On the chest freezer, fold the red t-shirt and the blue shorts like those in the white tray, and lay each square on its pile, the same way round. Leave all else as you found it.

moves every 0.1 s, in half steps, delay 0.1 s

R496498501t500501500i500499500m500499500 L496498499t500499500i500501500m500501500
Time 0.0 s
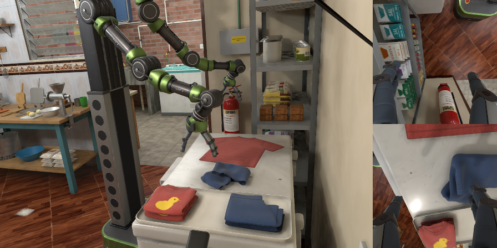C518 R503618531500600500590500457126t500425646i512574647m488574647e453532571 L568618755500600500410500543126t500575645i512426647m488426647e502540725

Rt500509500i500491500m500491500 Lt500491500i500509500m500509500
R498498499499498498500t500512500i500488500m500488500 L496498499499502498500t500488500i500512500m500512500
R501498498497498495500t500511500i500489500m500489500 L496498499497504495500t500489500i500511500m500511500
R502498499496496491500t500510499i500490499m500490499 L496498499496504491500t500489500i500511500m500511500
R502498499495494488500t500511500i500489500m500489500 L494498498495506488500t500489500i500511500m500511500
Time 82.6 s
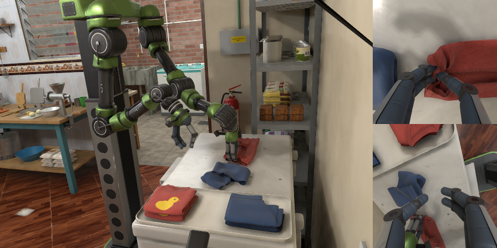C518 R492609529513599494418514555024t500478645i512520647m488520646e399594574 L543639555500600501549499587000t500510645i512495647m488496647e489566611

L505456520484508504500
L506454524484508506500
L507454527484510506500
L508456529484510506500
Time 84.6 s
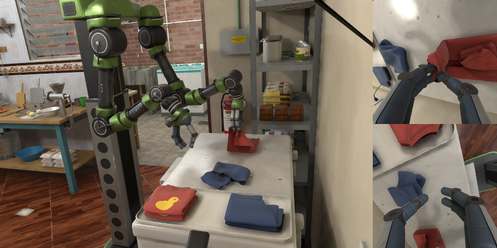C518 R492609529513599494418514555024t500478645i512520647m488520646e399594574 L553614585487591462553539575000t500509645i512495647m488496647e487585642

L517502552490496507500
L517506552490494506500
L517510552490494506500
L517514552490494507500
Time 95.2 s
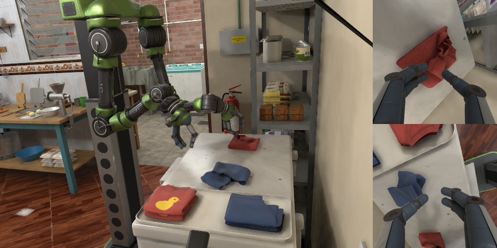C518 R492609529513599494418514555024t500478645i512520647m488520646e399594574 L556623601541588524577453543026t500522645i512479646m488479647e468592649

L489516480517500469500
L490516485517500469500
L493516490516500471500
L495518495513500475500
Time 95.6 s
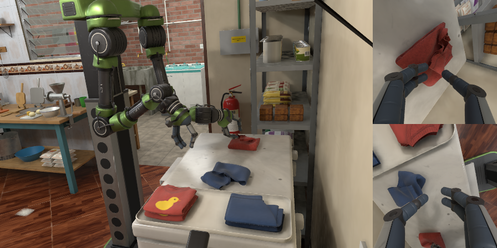C518 R492609529513599494418514555024t500478645i512520647m488520646e399594574 L554625597555577532567436538026t500522645i512479646m488479647e467592647

L501518498510502478500
L501518502509502484500
L505518504508500488500
L505516505505500491500
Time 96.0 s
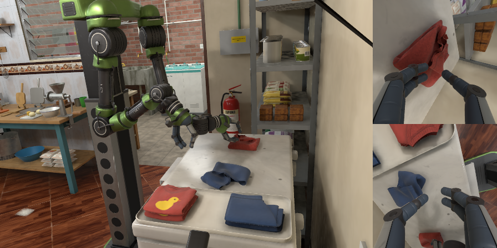C518 R492609529513599494418514555024t500478645i512520647m488520646e399594573 L554628597565567536558426533026t500522645i512479646m488479647e466592646

L505514505504500493500
L505510505504500495500
L503508505
hold
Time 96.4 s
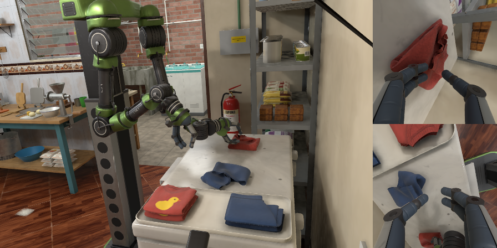C518 R492609529513599494418514555024t500478645i512520647m488520646e399594574 L555631597568563538555422530026t500522645i512479646m488479647e467591645

L499502504501500498500
hold
L499500502
hold
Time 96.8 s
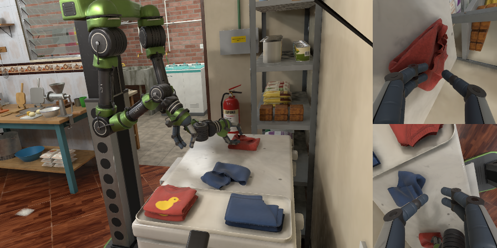C518 R492609529513599494418514555024t500478645i512520647m488520646e399594574 L556631598569561539554421530026t500522645i512479646m488479647e467591644

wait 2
L499500502
hold
L504502501
L506504502
L510504503
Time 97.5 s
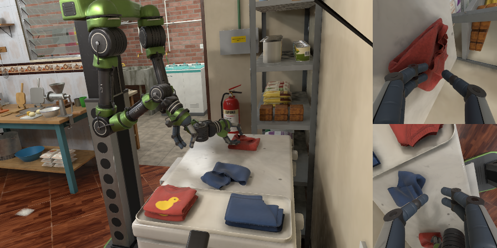C518 R492609529513599494418514555024t500478645i512520647m488520646e399594574 L556632597569561539554421530026t500522645i512479646m488479647e467591644

L512504503
L511502505
L512500508
L512500510
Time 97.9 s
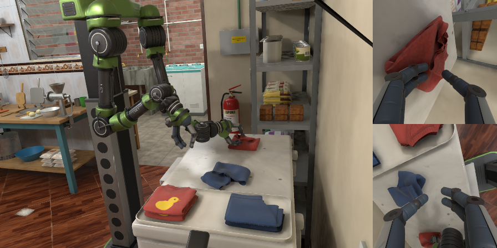C518 R492609529513599494418514555024t500478645i512520647m488520646e399594574 L558633598569561539554421530026t500522645i512479646m488479647e468591643

L513498512
L511498511
L511498511
L511498511
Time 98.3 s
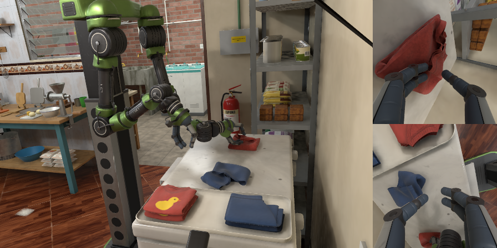C518 R492609529513599494418514555024t500478645i512520647m488520646e399594574 L560633599569561539554421530026t500522645i512479646m488479647e469591644

L511498511
L511496511
L512494510
L510492509
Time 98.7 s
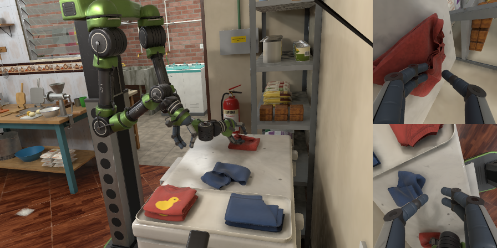C518 R492609529513599494418514555024t500478645i512520647m488520646e399594574 L562632601569561539554421530026t500522645i512479646m488479647e469591644

L509492507
L507494506
L505496505
hold
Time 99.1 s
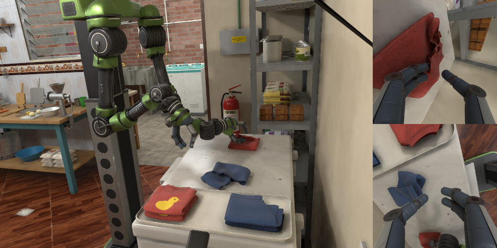C518 R492609529513599494418514555024t500478645i512520647m488520646e399594574 L564631601569561539554421530026t500522645i512479646m488479647e469591645

hold
hold
L499498502497500503500
L500498500493500509500
L503498503489500516500
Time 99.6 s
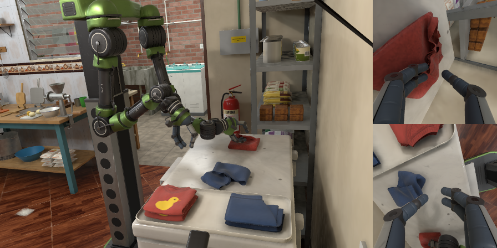C518 R492609529513599494418514555024t500478645i512520647m488520646e399594574 L564631602569562539554421530026t500522645i512479646m488479647e470591645

L505498504487500523500
L507500506484500529500
L507500506483500533500
L509500507480500534500
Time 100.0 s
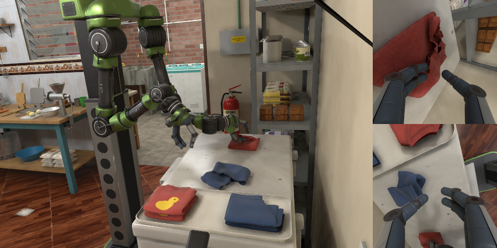C518 R492609529513599494418514555024t500478645i512520647m488520646e399594574 L565632602561571534562430535026t500522645i512479646m488479647e470591646

L509500507480500534500
L509500507480500534500
L507500506480500534500
L507502506481500532500
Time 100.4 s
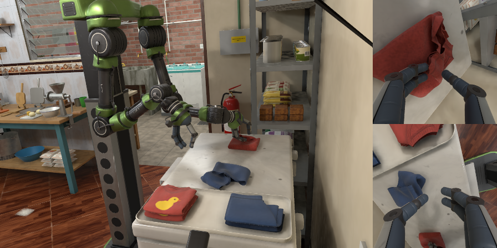C518 R492609529513599494418514555024t500478645i512520647m488520646e399594574 L566632603546585526574447542026t500522645i512479646m488479647e472591647

L507502506481500530500
L505502505485500525500
L503500503488500520500
hold
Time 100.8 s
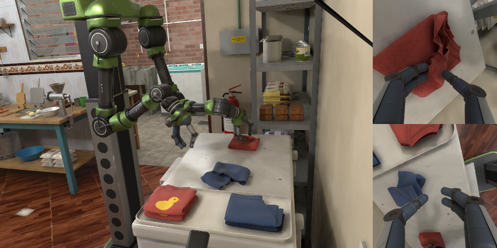C518 R492609529513599494418514555024t500478645i512520647m488520646e399594574 L567633603530594517582465546026t500522645i512479646m488479647e475590647

L499498502
hold
hold
hold
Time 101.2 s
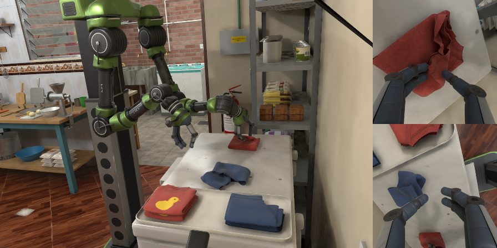C518 R492609529513599494418514555024t500478645i512520647m488520646e399594574 L567633603526596514583470547026t500522645i512479646m488479647e476590647

Lt500495500i500505500m500505500
L499500502
Lt500495500m500505500
Lt500495500i500505500m500505500
L499498502t500495500i500505500m500505500
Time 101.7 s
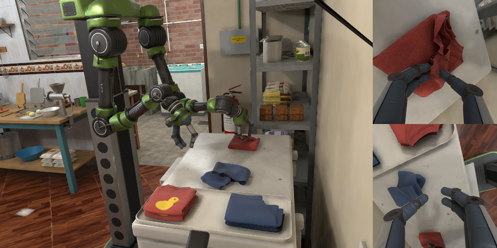C518 R492609529513599494418514555024t500478645i512520647m488520646e399594574 L567633603526596515583470547017t500517645i512483646m488484647e476590647

Lt500495500m500505500
Lt500495500i500505500m500505500
Lt500495500i500505500m500505500
Lt500495500i500505500m500505500
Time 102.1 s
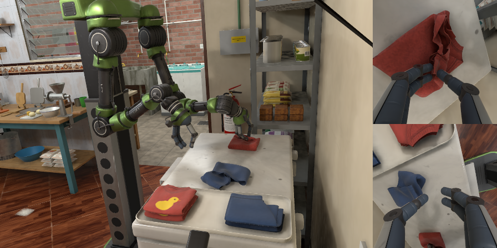C518 R492609529513599494418514555024t500478645i512520647m488520646e399594574 L567633603526596515583470547006t500512646i512488647m488489647e476590647

Lt500495500i500505500m500505500
Lt500495500i500505500m500505500
Lt500494500i500506500m500506500
Lt500493499i500507499m500507499
Lt500498499i500508499m500507499
Lt500493497i500506498m500506498
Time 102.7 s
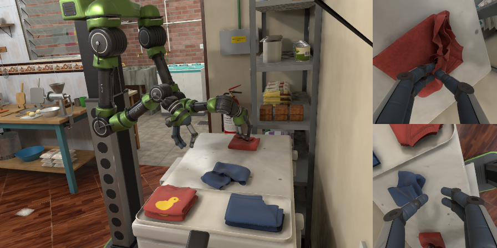C518 R492609529513599494418514555024t500478645i512520647m488520646e399594574 L567633603526596514583470547000t500509648i512493649m488495648e476590647

Lt500488495i500509496m500509496
Lt500484493i500511495m500510495
hold
Li500511495
hold
L499498502
hold
L501498502
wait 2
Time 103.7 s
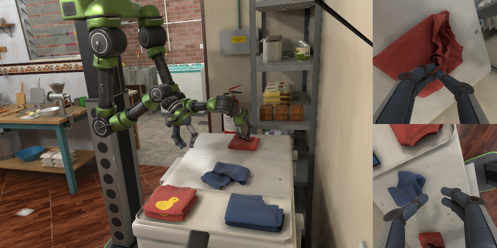C518 R492609529513599494418514555024t500478645i512520647m488520646e399594574 L568633603526596514583470547000t500507647i512494648m488495648e476590647

L499498502
hold
hold
L499498502
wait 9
L499498502499500502500
L499496502
L501490502496500505500
